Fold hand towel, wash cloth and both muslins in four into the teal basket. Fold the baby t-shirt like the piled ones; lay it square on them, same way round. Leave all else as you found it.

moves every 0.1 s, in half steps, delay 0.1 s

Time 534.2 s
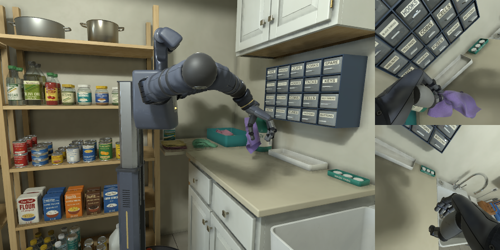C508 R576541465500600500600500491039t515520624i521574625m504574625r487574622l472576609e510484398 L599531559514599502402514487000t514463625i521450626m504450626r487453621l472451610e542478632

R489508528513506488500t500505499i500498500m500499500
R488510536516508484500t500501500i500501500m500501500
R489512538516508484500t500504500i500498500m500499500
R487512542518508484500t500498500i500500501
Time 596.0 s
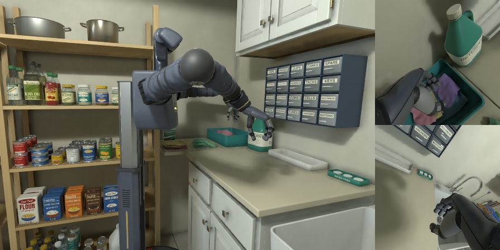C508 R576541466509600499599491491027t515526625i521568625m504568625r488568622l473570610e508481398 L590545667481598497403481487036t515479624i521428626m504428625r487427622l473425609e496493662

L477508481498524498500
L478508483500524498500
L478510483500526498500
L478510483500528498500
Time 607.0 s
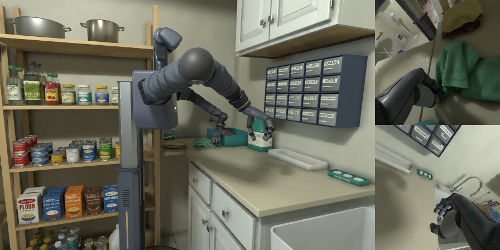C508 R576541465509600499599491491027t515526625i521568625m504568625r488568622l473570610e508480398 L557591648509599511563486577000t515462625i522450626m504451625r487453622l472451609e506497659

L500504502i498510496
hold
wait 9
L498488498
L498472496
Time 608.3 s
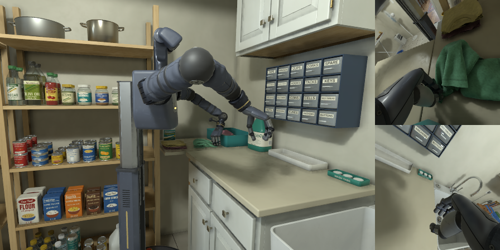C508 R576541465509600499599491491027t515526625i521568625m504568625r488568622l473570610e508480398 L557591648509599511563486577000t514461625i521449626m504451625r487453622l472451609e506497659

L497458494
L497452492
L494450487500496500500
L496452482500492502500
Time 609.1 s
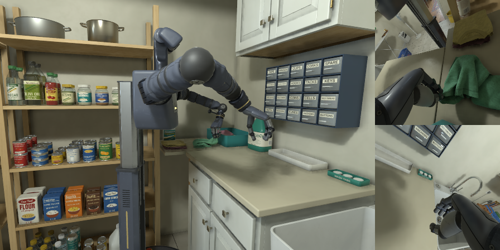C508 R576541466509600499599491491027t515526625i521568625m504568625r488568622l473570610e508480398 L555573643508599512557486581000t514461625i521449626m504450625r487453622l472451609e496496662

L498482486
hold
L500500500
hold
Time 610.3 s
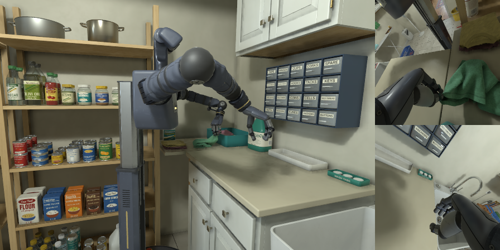C508 R576541466509600499599491491027t515526625i521568625m504568625r488568622l473570610e508480398 L555569640507599512553486583000t514461625i521449626m504450625r487453622l472451609e494496662

L495456495496488500500
L495454493496488500500
L497452490496488502500
L499452488496488502500
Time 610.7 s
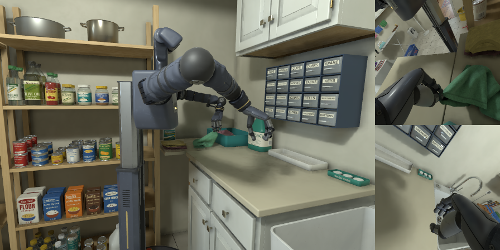C508 R576541465509600499599491491027t515526625i521568625m504568625r488568622l473570610e508480398 L554560638506599510547489588000t514461625i521449626m504450625r487453622l472451609e490496663

L500452486496486502500
L502450484496486502500
L504450483494484503500
L506450481492484503500
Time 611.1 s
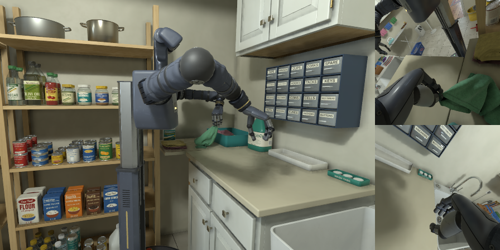C508 R576541466509600499599491491027t515526625i521568625m504568625r488568622l473570610e508480398 L554549635503600507538492592000t514461625i521449626m504450625r487453622l472451609e488496663

L509450477490482503500
L510450470490482503500
L512452464488482503500
L513452460488482501500
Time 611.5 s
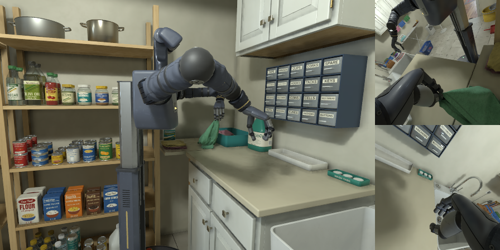C508 R576541466509600499599491491027t515526625i521568625m504568625r488568622l473570610e508480398 L555539630500600501525499597000t514461625i521449626m504451625r487453622l472451609e489495663

L515452456488480501500
L517454456488480501500
L516458454486480502500
L514460454486482502500
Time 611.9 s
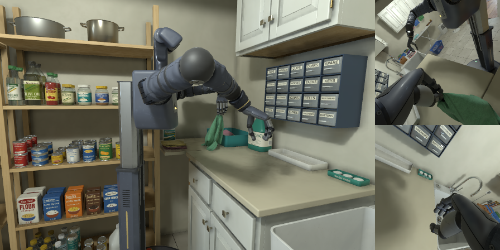C508 R576541465509600499599491491027t515526625i521568625m504568625r488568622l473570610e508480398 L559528621499600492511508599000t514461625i521449626m504451625r487453622l472451609e490495663

L514460452486482500500
L516460452486480498500
L516462450486480498500
L516464448486480498500
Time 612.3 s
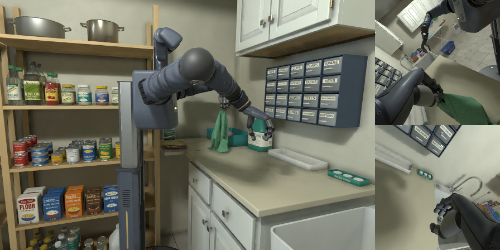C508 R576541466509600499599491491027t515526625i521568625m504568625r488568622l473570610e508480398 L562520610501598482497518598000t514460625i521449626m504451625r487453622l472451609e491494663

L517468445486480500500
L517470445488480499500
L517472445488482498500
L515472446486482498500
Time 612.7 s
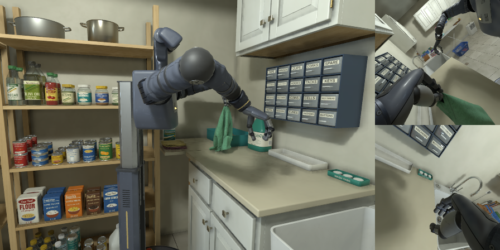C508 R576541466509600499599491491027t515526625i521568625m504568625r488568622l473570610e508480398 L566512598505596473483527595000t514460625i521449626m504451625r487453622l472451609e493493662

L515476446488482498500
L515478446489482495500
L515480446489484495500
L516480448489484495500
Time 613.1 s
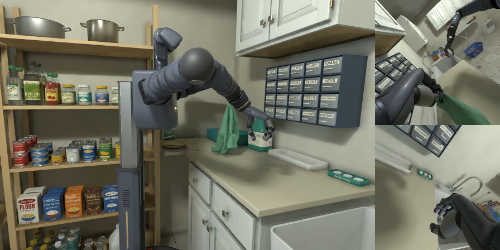C508 R576541466509600499599491491027t515526625i521568625m504568625r488568622l473570610e508480398 L570507586511593466471536589000t514460625i521449626m504451625r487453622l472451609e495492662

L516482448489484495500
L516484448491484495500e513486494
L514486450491484495500e517484494
L514486452491486495500e519484492
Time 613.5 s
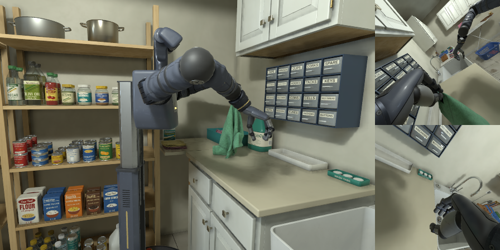C508 R576541466509600499599491491027t515526625i521568625m504568625r488568622l473570610e508480398 L574503574518590461462543582000t514460625i521449626m504451625r487453622l472451609e499491661

L514488452491486495500
L514486454491486495500
L512490454494488497500
L511492456494488497500
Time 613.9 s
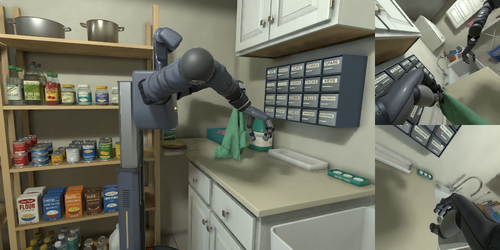C508 R576541465509600499599491491027t515526625i521568625m504568625r488568622l473570610e508480398 L577500564525587458456549575000t514460625i521449626m504451625r487453622l472451609e503487660

L511494460494488497500
L510494465494490497500
L505496477
L501498492498498498500
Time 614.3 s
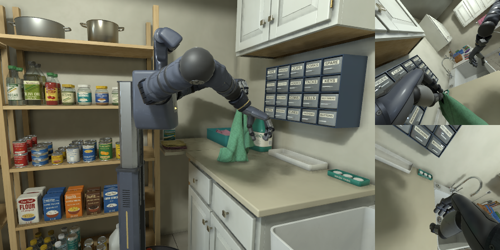C508 R576541465509600499599491491027t515526625i521568625m504568625r488568622l473570610e508480398 L580498555531584456451554569000t514460625i521449626m504451625r487453622l472451609e509484657

hold
hold
L500500502
hold
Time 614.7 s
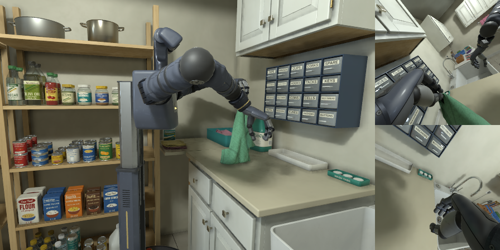C508 R576541466509600499599491491027t515526625i521568625m504568625r488568622l473570610e508480398 L580498554532584455451555568000t514460625i521449626m504451625r487453622l472451609e510483657

hold
hold
hold
hold
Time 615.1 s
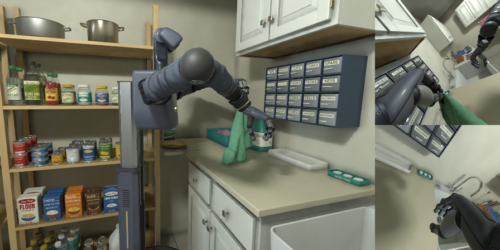C508 R576541465509600499599491491027t515526625i521568625m504568625r488568622l473570610e508480398 L580498554532584456451555568000t514460625i521449626m504451625r487453622l472451609e510484657

hold
hold
hold
hold
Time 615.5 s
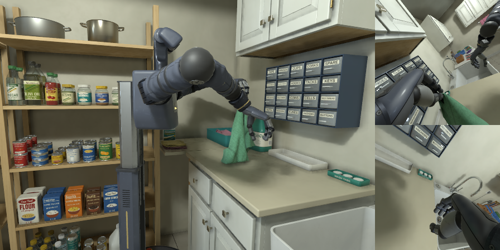C508 R576541465509600499599491491027t515526625i521568625m504568625r488568622l473570610e508480398 L580498554532584455451555568000t514460625i521449626m504451625r487453622l472451609e510484657

hold
hold
hold
hold
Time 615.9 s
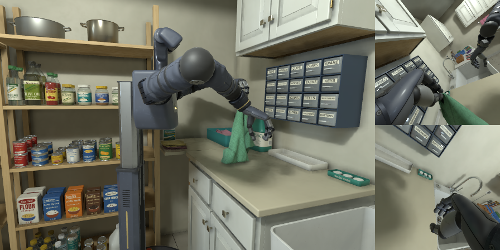C508 R576541465509600499599491491027t515526625i521568625m504568625r488568622l473570610e508480398 L580498554532584455451555568000t514460625i521449626m504451625r487453622l472451609e510484657

hold
hold
hold
hold
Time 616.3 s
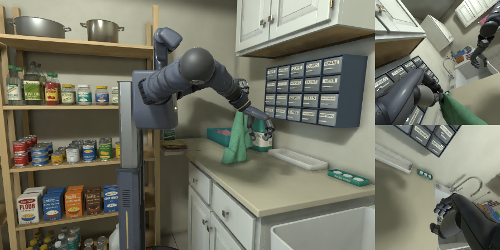C508 R576541465509600499599491491027t515526625i521568625m504568625r488568622l473570610e508480398 L580498554532584456451555568000t514460625i521449626m504451625r487453622l472451609e510484657

hold
hold
hold
hold
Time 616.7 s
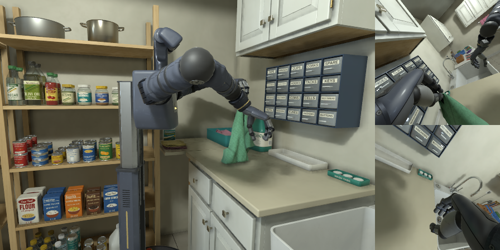C508 R576541465509600499599491491027t515526625i521568625m504568625r488568622l473570610e508480398 L580498554532584456451555568000t514460625i521449626m504451625r487453622l472451609e510484657

R501504506502494498500t500493500i500507500m500507500r500508500l500507500
R503508512503488494500t500492500i500508500m500508500l500508500
R504512514505484491500
R502512516507482489500
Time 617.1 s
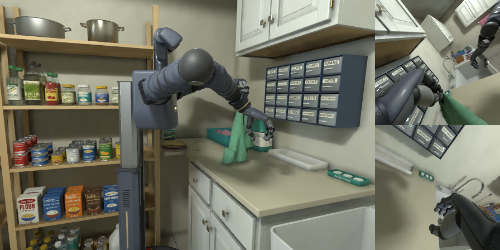C508 R576541467511599501599489495037t515521625i521573625m504573625r488574622l473576610e508481397 L580498554532584455451555568000t514460625i521449626m504451625r487453622l472451609e510484657

R502512516507480489500
R504514518509480489500
R504514518509478489500
R504514518508478487500
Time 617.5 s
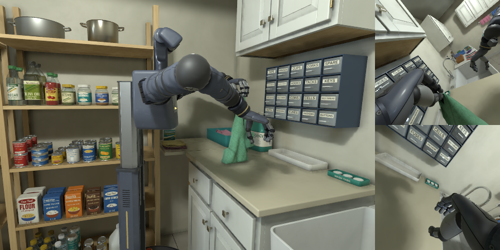C508 R577544471518598508598481508043t515518625i521576625m504576625r488576622l473578610e505485395 L580498554532584456451555568000t514460625i521449626m504451625r487453622l472451609e510484657

R506516519508478487500
R507516521508476487500
R507516521508476487500
R505516522508476487500
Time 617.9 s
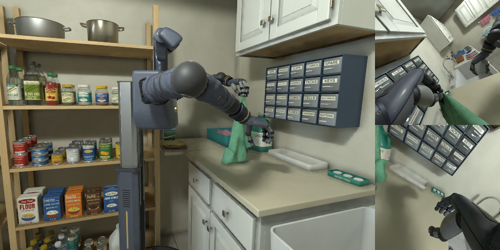C508 R579547475525595518593471524043t515518625i521576625m504576625r488576622l473578610e503490394 L580498554532584456451555568000t514460625i521449626m504451625r487453622l472451609e510484657

R505516522510474485500
R507516521510474485500
R507518521508474487500
R507518523508474487500
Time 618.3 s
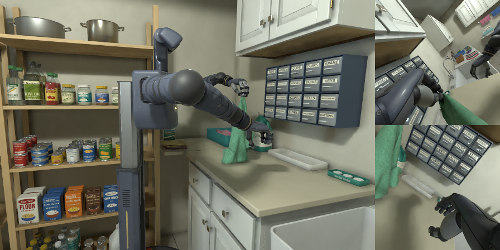C508 R581551481531591529583460538043t515518625i521576625m504576625r488576622l473578610e502495393 L580498554532584456451555568000t514460625i521449626m504451625r487453622l472451609e510484657

R507518523510474487500
R507516521510474485500
R507516521510476485500
R507516521508476487500
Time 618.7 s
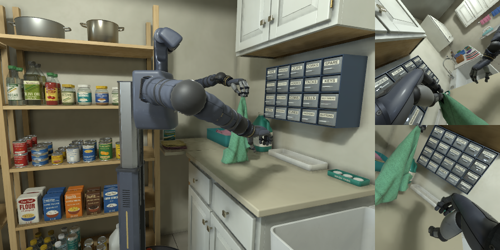C508 R582554486533585541569449550043t515518625i521576625m504576625r488576622l473578610e502502394 L580498554532584456451555568000t514460625i521449626m504451625r487453622l472451609e510484657

R506516519508476487500
R507516521508476487500
R506518519508478487500
R506516519508478487500
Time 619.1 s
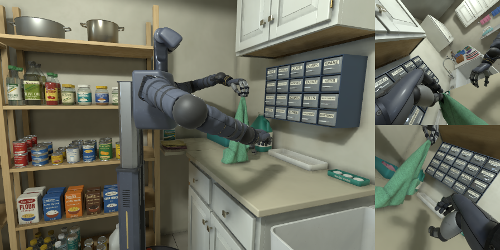C508 R584558491532579552554439558043t515518625i521576625m504576625r488576622l473578610e504512396 L580498554532584456451555568000t514460625i521449626m504451625r487453622l472451609e510484657

R506514519509478489500
R506514519509480489500e515536520
R508514517507480489500e515534520
R506514515505482491500e517526520
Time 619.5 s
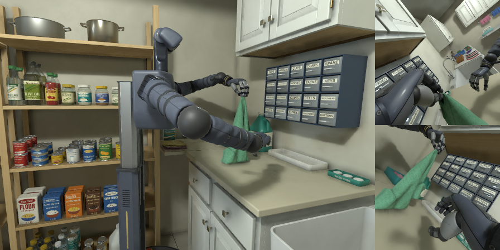C508 R585561496530572562538431562043t515518625i521576625m504576625r488576622l473578610e507519400 L580498554532584456451555568000t514460625i521449626m504451625r487453622l472451609e510483657

R506510515505484491500e519520520
R504510514505484491500e519518520
R503506508503490494500e512510513
hold
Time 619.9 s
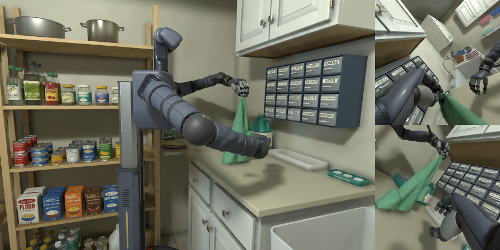C508 R586563499526568569525427563043t515518625i521576625m504576625r488576622l473578610e511524405 L580498554532584456451555568000t514460625i521449626m504451625r487453622l472451609e510483657

hold
hold
R500500500501500506500 L496498499500506500500
R504498501501500512500 L494496499500512500500
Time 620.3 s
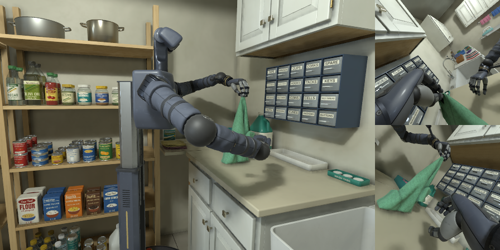C508 R586564499526567569523426563043t515518625i521576625m504576625r488576622l473578610e511525405 L580498554532584456451555568000t514460625i521449626m504451625r487453622l472451609e509483657

R506498501500500514500 L494496499500514500500
R506498501500500516500 L494494499500516500500
R506498501500498516500 L494494499500516500500
R506496501500498516500 L492494497500516500500
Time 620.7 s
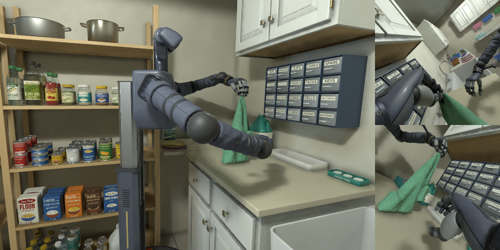C508 R587563500519569570531428563043t515518625i521576625m504576625r488576622l473578610e514522406 L579497553527584453458555572000t514460625i521449626m504451625r487453622l472451609e510484657

R506496501500500518500 L492494497498518500500
R506496501502500518500 L490492497498520500500
R506496501502498518500 L490494499498520500500
R506496501500498520500 L490494497500520500500
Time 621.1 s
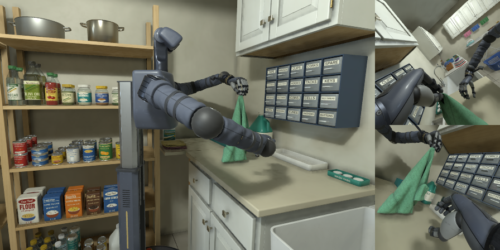C508 R588563500509570570539432562043t515518625i521576625m504576625r488576622l473578610e517519407 L577496553521583449468555577000t514460625i521449626m504451625r487453622l472451609e512485656

R508494501500500520500 L492494497500520500500
R508494501500500520500 L492494497500522500500
R506496501501498522500 L492496497500522500500e513498494
R506494503501498522500 L490496497500522500500e515496492
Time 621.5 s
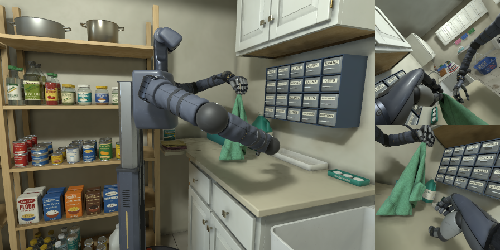C508 R589562500498571571548439562043t515518625i521576625m504576625r488576622l473578610e521516409 L574495552512583446480555581000t514460625i521449626m504451625r487453622l472451609e515486655

R508494503501500522500 L490494497500522500500e515494492
R508494501501500522500 L490496497498522500500
R508494501500498520500 L489496495498522500500
R506494501500498520500 L489496495500522500500
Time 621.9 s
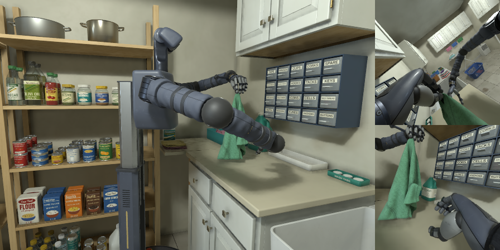C508 R590561501486569571558447562043t515518625i521576625m504576625r488576622l473578610e525512411 L572494551504583444494556583000t514460625i521449626m504451625r487453622l472451609e518485653

R506494503501500522500 L491498495500522500500e528512484
R506494503501500522500 L491498495500524500500e530520484
R508492503500498520500 L490498497500524500500t503484494e528520484
R508490503500498520500 L490498497500522500500e528516482
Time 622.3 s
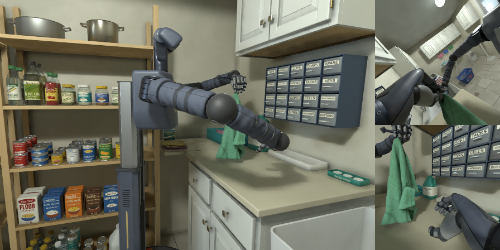C508 R591559501474565572565457563043t515518625i521576625m504576625r488576622l473578610e528509414 L569493550494583444508556582000t514460625i521449626m504450625r487453622l472451609e524487650

R506492503500500520500 L492498497500522500500e530516480
R506492503500500520500 L489498495500522500500e532518478
R504490503500498518500 L489498493500522500500e530518478
R506490503500498518500 L491498495500522500500e531520476
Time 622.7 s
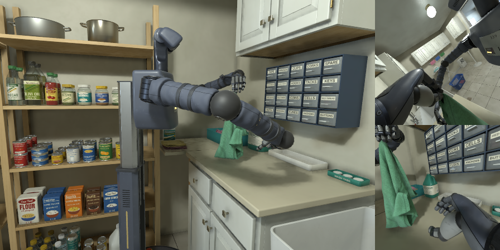C508 R593557502464560572570467563043t515518625i521576625m504576625r488576622l473578610e532507417 L567493550485583446522556580000t514460625i521450626m504450625r487453622l472451609e530491646

R506490503502498520500 L491498495500522500500e531520476
R506490503502500520500 L491498495500522502500e529522472
R505490505500500518500 L489498495500522502500e529522472
R504488503500500516500 L489498495500520500500e529522470
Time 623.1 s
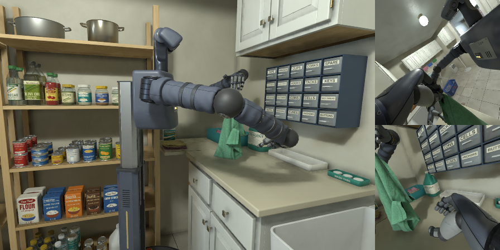C508 R594555503455553572574476563043t515518625i521576625m504576625r488576622l473578610e534505420 L565492549476583449535556575000t514460625i521450626m504450626r487453622l472451609e536496641

R504490503500500516500 L492498497500518500500e527524470
R505488505500498516500 L492500497502518500500e525522471
R505490505500498516500 L492500497500518500500e525516471
R504490503502498516500 L493500495500518500500e521512473
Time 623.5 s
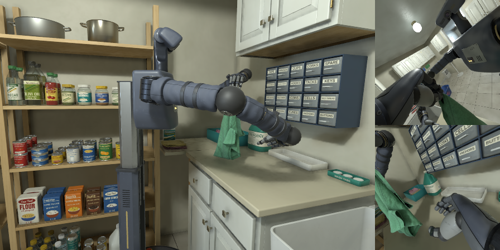C508 R594552504448547572576486564043t515518625i521576625m504576625r488576622l473578610e537503423 L563492548469583453545556569000t514459625i521450626m504450626r487453622l472451609e542501635

R502490504502500516500 L493500495500518500500
R502490502500500514500 L491500495500516500500
R502490502499500512500 L492498497500514500500
R502492504501500510500 L494498499500514500500
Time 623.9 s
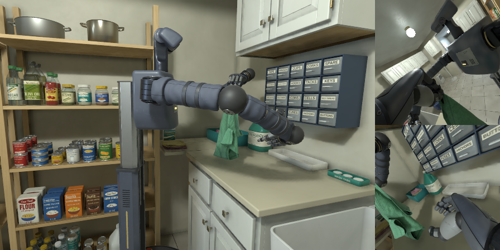C508 R595550504443540572577494564043t515518625i521576625m504576625r488576622l473578610e538503426 L561492547463583457554556563000t513459625i521450626m504450626r487453622l472451609e546502630

R500496504501500508500 L496498499
hold
R500498500
hold
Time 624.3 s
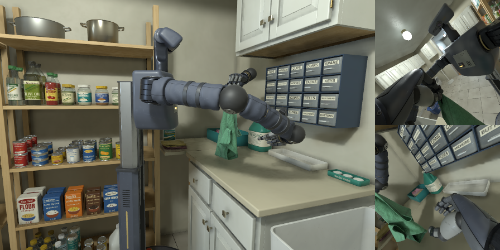C508 R595549505441537572577499564043t515518625i521576625m504576625r488576622l473578610e539502427 L560492547461583460557556559000t512458624i521450626m504449626r487453622l472451609e547502628

hold
hold
hold
hold
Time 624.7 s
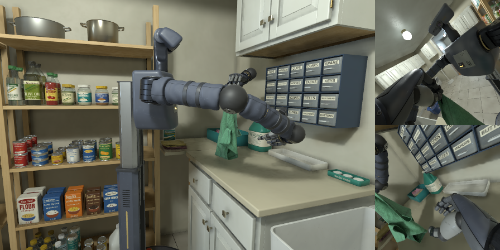C508 R595549505441537572577499564043t515518625i521576625m504576625r488576622l473578610e539502427 L560492547461583460557556560000t512458624i521450626m504449626r487453622l472451609e547502628

hold
hold
hold
hold
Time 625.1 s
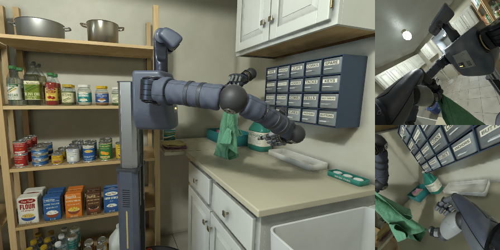C508 R595549505441537572577498564043t515518625i521576625m504576625r488576622l473578610e539502427 L560492547461583460557556560000t512458624i521450626m504449626r487453622l472451609e547502628

hold
hold
hold
hold
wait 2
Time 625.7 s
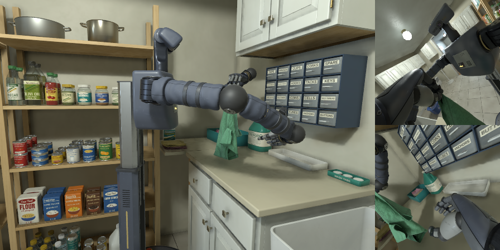C508 R595549505441537572577499564043t515518625i521576625m504576625r488576622l473578610e539502427 L560492547461583460557556560000t512458624i521450626m504449626r487453622l472451609e547502628

hold
hold
hold
hold
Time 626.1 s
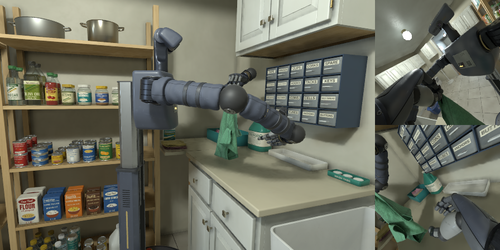C508 R595549505441537572577499564043t515518625i521576625m504576625r488576622l473578610e539502427 L560492547461583460557556560000t512458624i521450626m504449626r487453622l472451609e547502628

hold
hold
R484490502500506500500t500505500i500495500m500496500r500495500l500497500
R468478506500512500500
R457472509500518500500i500495500m500496500l500497500
